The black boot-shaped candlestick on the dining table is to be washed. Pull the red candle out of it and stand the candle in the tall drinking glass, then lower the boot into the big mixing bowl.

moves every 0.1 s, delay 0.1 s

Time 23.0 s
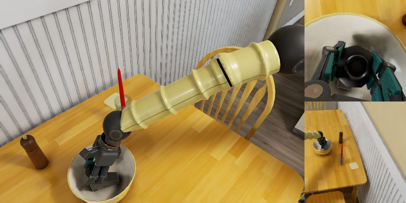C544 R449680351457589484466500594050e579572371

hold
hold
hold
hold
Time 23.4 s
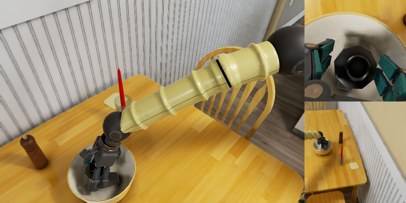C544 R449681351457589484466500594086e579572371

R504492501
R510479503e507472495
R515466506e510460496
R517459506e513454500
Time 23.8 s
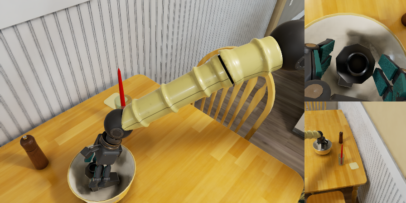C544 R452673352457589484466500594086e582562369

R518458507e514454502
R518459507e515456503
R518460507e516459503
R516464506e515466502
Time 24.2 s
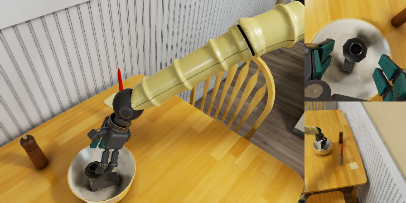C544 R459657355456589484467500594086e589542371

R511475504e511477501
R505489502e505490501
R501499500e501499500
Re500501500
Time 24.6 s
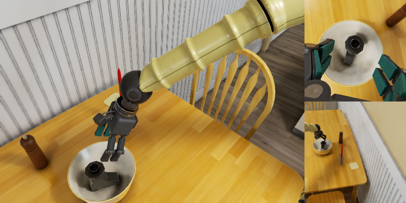C544 R463648356457589484466500594086e592536371

hold
hold
hold
hold
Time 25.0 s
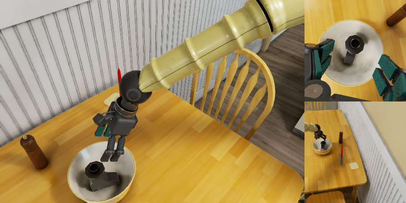C544 R463648356457589484466500594086e592536371

hold
hold
hold
hold
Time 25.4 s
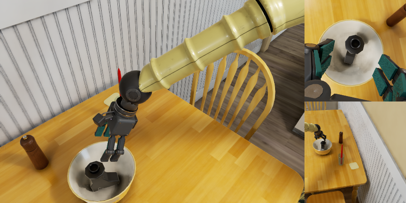C544 R463648356457589484466500594086e592536371

hold
hold
hold
hold
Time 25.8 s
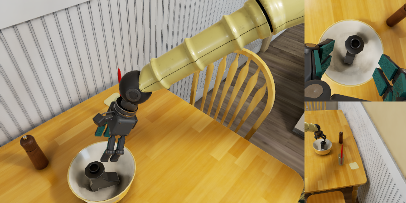C544 R463648356457589484466500594086e592536371

hold
hold
hold
hold
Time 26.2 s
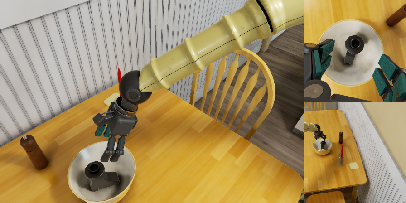C544 R463648356457589484466500594086e592536371

done
